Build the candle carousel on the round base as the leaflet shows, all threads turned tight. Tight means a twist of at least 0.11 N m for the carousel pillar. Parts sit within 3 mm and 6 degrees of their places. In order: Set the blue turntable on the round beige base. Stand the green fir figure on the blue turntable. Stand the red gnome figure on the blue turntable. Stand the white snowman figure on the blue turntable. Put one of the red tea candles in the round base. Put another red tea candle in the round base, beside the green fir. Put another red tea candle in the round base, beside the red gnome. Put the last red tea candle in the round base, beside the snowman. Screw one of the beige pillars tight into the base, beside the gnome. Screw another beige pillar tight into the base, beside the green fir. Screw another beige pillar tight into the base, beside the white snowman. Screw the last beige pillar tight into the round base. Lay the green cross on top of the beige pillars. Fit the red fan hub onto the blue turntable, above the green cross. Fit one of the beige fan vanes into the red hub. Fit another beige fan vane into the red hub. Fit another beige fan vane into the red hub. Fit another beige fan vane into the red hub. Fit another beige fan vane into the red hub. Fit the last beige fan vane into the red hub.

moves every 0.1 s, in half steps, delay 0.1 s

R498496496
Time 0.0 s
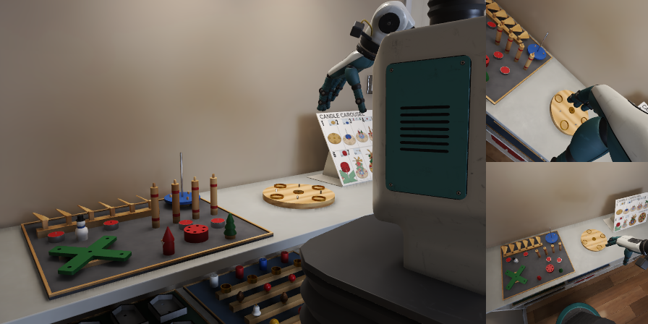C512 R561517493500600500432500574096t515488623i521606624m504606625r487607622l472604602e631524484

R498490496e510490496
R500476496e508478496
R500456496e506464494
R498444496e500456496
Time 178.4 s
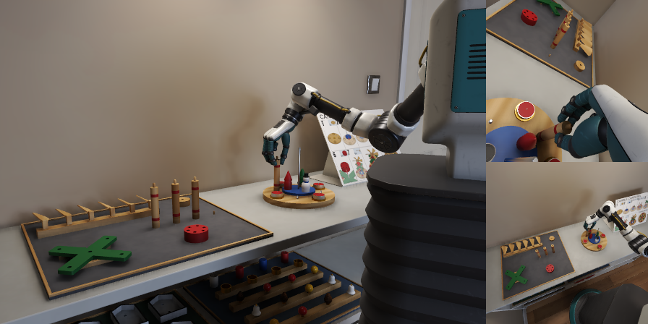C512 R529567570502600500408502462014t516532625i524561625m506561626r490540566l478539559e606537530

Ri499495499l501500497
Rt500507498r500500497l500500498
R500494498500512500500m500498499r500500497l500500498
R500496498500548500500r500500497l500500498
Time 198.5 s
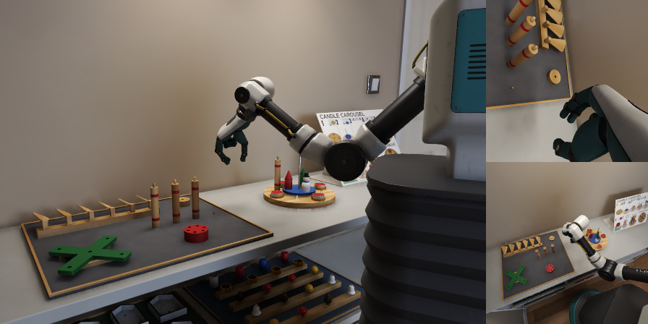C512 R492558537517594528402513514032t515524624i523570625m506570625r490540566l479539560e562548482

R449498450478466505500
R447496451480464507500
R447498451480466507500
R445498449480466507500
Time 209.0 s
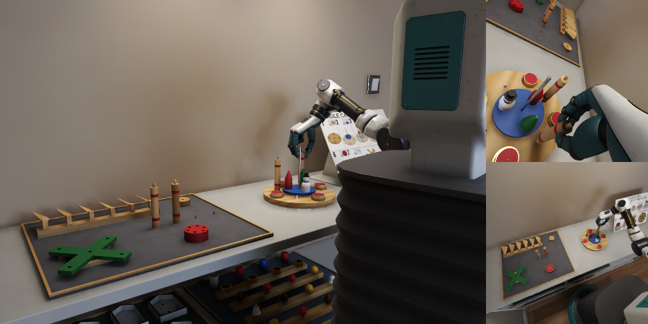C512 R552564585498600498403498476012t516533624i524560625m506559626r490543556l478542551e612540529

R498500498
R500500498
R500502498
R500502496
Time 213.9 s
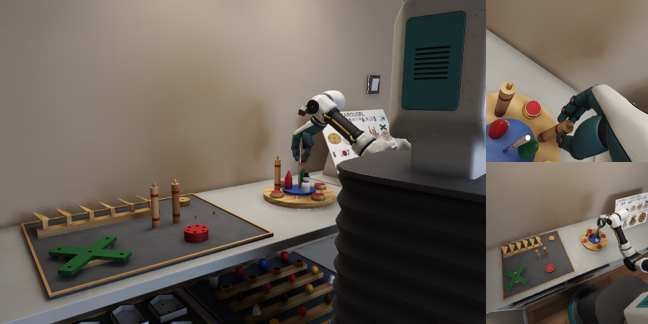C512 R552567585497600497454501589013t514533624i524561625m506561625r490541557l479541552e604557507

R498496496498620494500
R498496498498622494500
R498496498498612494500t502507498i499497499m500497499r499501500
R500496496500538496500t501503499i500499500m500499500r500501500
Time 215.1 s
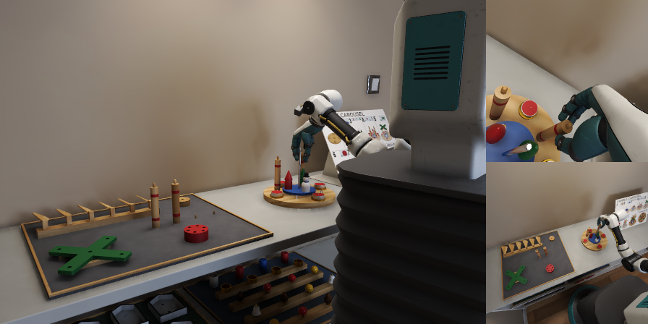C512 R552567585499600498453501588019t514530624i524564625m506564625r490541557l478542551e606556509

R502496498500378504500t501503500i500498500m500498500r500501507l501498508
R500496498500378504500t501505500i500495500m500495500
R500496498500382504500m500495500
R500494498500444504500i499494500m500501500r500500501
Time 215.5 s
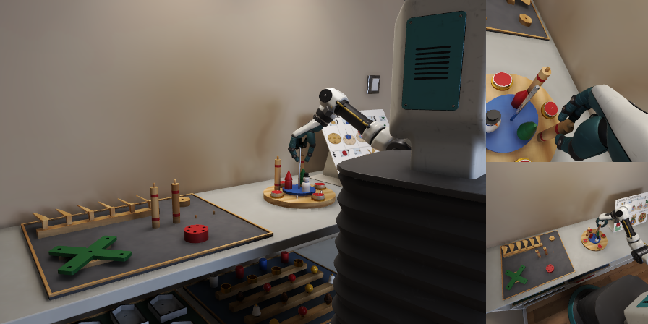C512 R552567585499600499401500516016t515532624i524562626m506562625r490540565l479539559e617548522

R500494496498534500500t500504499i499498499m500499499
R502496496498598498500t500509497i499497498m500497498r500500498l500501498
R502496494498620498500t500508498r500500497l501500497
R500496496498620500500t501507498l501500497
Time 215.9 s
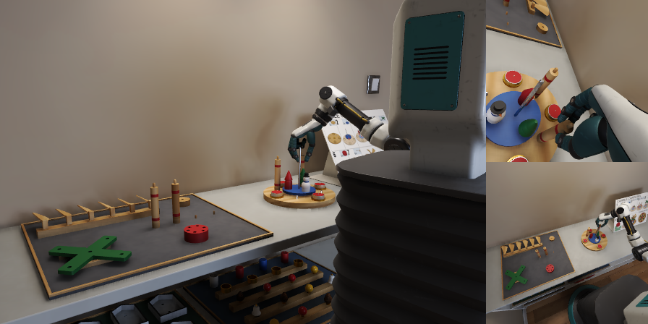C512 R552567585499600498402500520013t515533624i524561625m506562625r490541565l479539559e617548522

R498494498498620498500t501507498i499495499m500494498r500500497l501500497
R498494498498618496500r500500497
R498496496500616496500l500500498
R498496496500618496500t501508497r500500497l500500498
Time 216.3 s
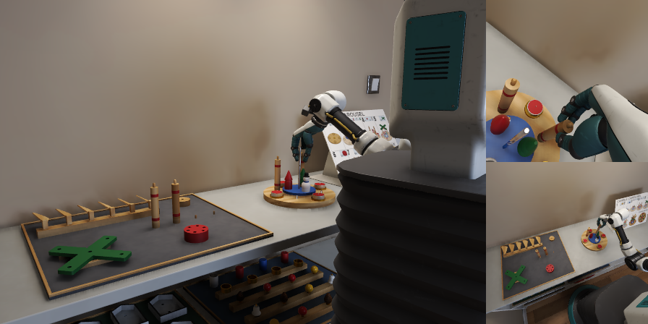C512 R552567585498600497447501585013t515533624i524561625m507561625r490540561l479539555e606556508

R498496496498620496500m499496498l500500498
R498496498498622494500
R498496498498622494500r500501498l500501498
R500494496498572496500t501504499i499498499m500498499r500500499l500500499
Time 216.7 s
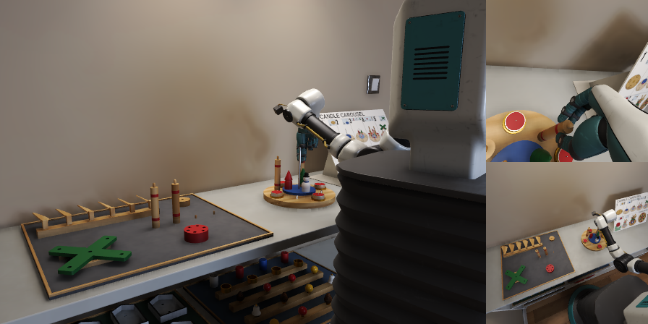C512 R552567585497600498525503597013t515533624i524560625m506561625r490540559l479539553e587553502

R500494496500484498500t500501500i500501500m501500500r500500501l500500501
R502494496502412502500t500498500i500502500m501502500
R504494496502382502500t500498500i500503500m500503500
R502496498502378502500
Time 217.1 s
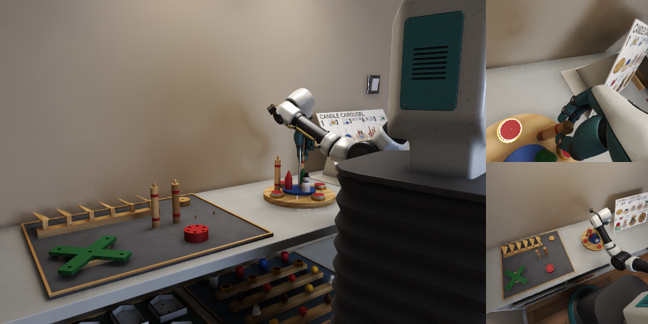C512 R551567585498600498540503592014t515532624i524561625m506561625r491540558l479540553e586552502

R500496498502380502500
R498496498502382504500
R498496498502382504500r500500502l500500501
R500496496502382504500l500500502
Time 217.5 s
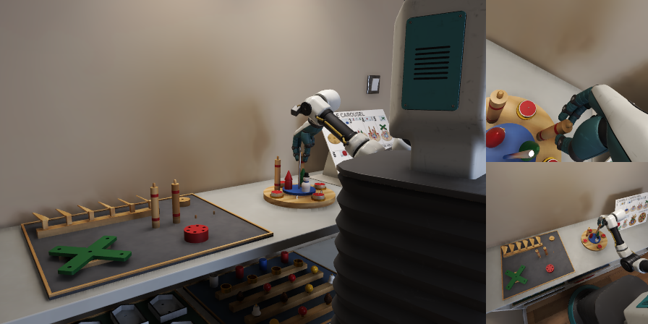C512 R552567585499600498451502587019t515530624i524564625m506564625r491541559l479540554e604556508

R500496496502380504500t500499500r500500504
R500494498500380504500t500504500i500495500m500496500r499500505l500499505
R500494500500378504500
R498494498500394506500i500495500m500496500
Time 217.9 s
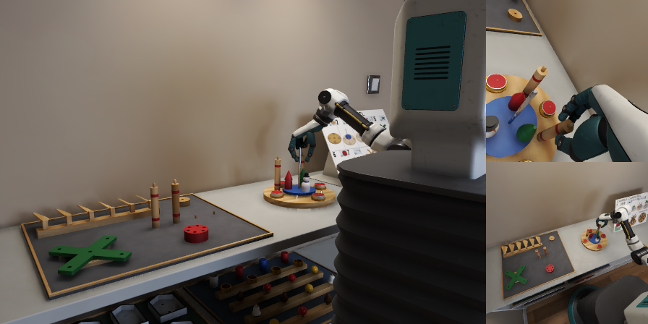C512 R552567585500600499403500525018t515531624i524563625m506563625r490540563l478539557e616549521

R498494496498436506500t500501500i499498499m500499500r500500501
Rt501505498i499496498m500499499r500500499l501501499
Rt501510497i499496498m500498498r500500497l501501497
R502494496500500500500t500508498i499497499m500498499
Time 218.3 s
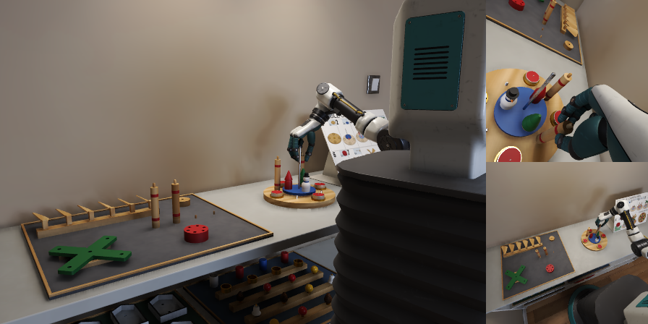C512 R552567585498600498403498476014t515532625i524561625m506561625r490540566l478539559e613541528

R500494498500504500500t500506499r500500497l501500497
R500496498500538498500r500500497
R500496496500582496500l500500498
R500496496500612498500t500506498r500501497l500501498
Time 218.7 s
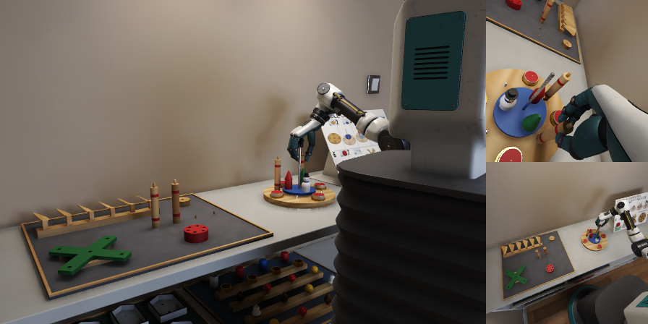C512 R552567585498600498401498485013t515533624i523561625m506561625r490540562l479539556e614543527

R500496496498620498500t501506498i500496499
R500496496498620498500t501507498m500497499r500501498l500501498
R498496496498618498500t502508498i499495499m500496499r500501498
R498496496500616498500m500496498r500501498l500501498
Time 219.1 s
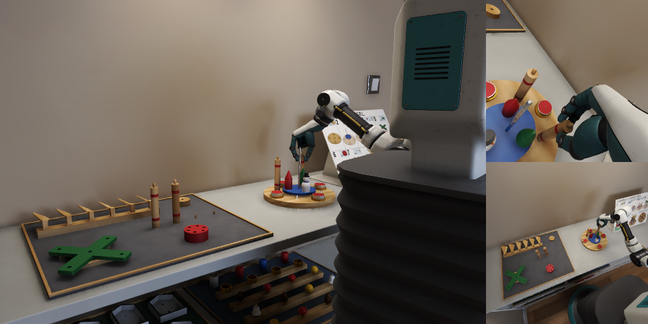C512 R552567585498600497419500559013t514533624i524561625m506562625r490541559l479541553e614554515

R498496496498616496500r500501498
R500496498498618494500
R498496498498620494500
R498496496498620494500
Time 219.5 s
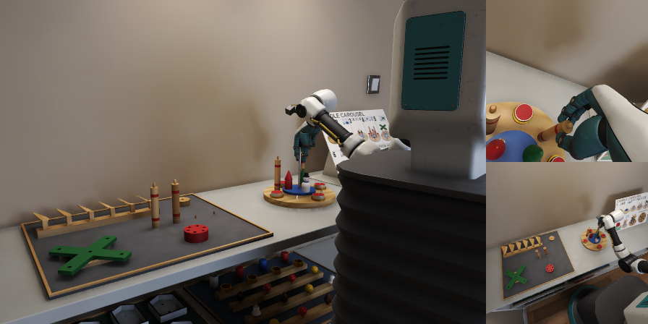C512 R552567585497600497486502599013t515533624i524561626m506561625r490542557l478542551e595556503

R498496496498622496500r500501499
R500496498500564496500t501504499i500498500m500499500
R500496498502474498500t500499500i500501500m500501500r500499500
R502496496502406502500t500497500i500503500m500502500r500499500
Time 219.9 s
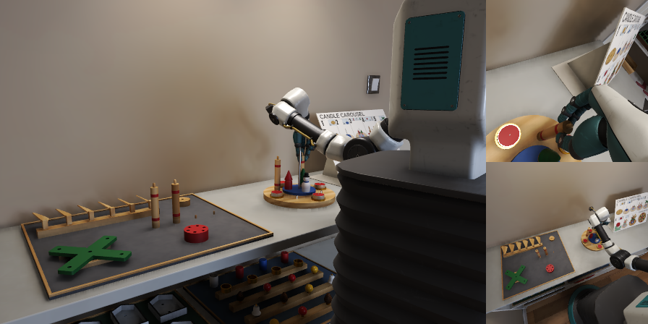C512 R551567585498600498553503585013t515533624i524560626m506561625r490543556l478542551e581548504

R504496496502382502500m500503500
R504496498502380502500m500502500
R500496498502380502500t500499500m500499500
R498496498502380504500m500499500
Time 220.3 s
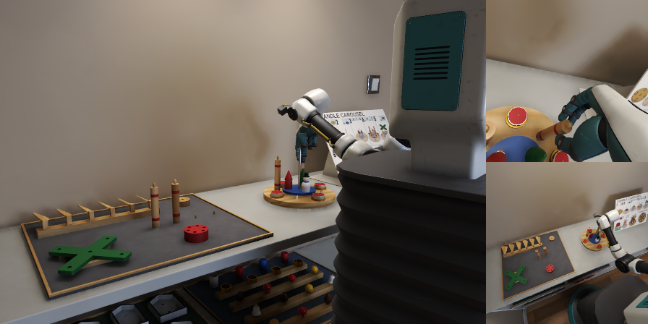C512 R552567585499600498488502599019t514530624i524564626m506564625r490542556l478542551e595556503

R498496498502382504500
R500496496502382504500i500501500r500499502l500499501
R500494496500380504500m500501500r500499506l501497503
R500494498500378504500t501505500i500494499m500496500r500499509l501498508
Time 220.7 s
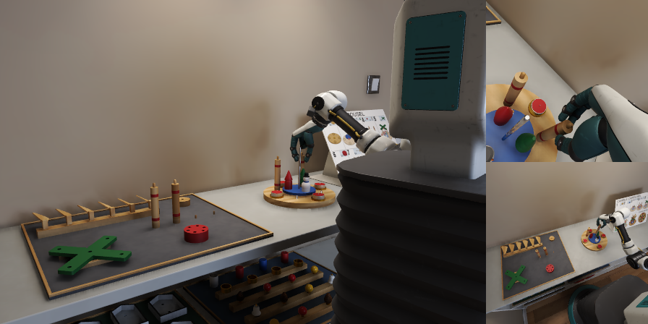C512 R552567585500600499420501560019t514530624i524564626m506563625r490542557l478541551e613554514

R500494498500378504500
R500494498500418506500t500505500i500494500m500499500
R500494496498506504500t500502500i499499500
R502496496498582500500t500507498i499498499m500498499r500500499l500500499
